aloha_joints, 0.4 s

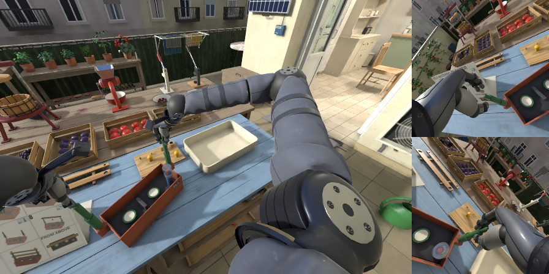R joints 111 61 -120 108 67 -49 53, 572 -287 244, 0 1 -100, 100 8 0, 10, tips 15 34 124, 24 58 125, 6 59 125, -10 43 56, -22 42 51. L joints 81 26 -75 114 49 -102 83, 516 44 293, 0 0 -100, -100 -9 0, 34, tips 15 -22 124, 24 -71 125, 6 -71 125, -10 -40 66, -21 -39 59. Torso joints 761. Base. Head -46 40. Camera 109 -61 682, 53 -55 -65, -72 -69 0
[1.411, 0.447, -1.308, 1.983, 0.855, -1.772, 1.452, 0.35, 0.015, -0.022, 0.124, 0.024, -0.071, 0.125, 0.006, -0.071, 0.125, -0.010, -0.040, 0.066, -0.021, -0.039, 0.059, 1.930, 1.066, -2.096, 1.879, 1.171, -0.851, 0.920, 0.10, 0.015, 0.034, 0.124, 0.024, 0.058, 0.125, 0.006, 0.059, 0.125, -0.010, 0.043, 0.056, -0.022, 0.042, 0.051, 0.761, 0.000, 0.000, 0.000, -0.803, 0.706]

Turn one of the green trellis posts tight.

[1.350, 0.461, -1.348, 1.991, 0.785, -1.729, 1.467, 0.30, 0.015, -0.026, 0.124, 0.024, -0.068, 0.125, 0.006, -0.067, 0.125, -0.010, -0.040, 0.066, -0.021, -0.039, 0.059, 1.930, 1.065, -2.097, 1.878, 1.171, -0.850, 0.919, 0.00, 0.016, 0.050, 0.119, 0.022, 0.049, 0.122, 0.006, 0.052, 0.123, -0.010, 0.043, 0.056, -0.022, 0.042, 0.051, 0.761, 0.000, 0.000, 0.000, -0.802, 0.706]
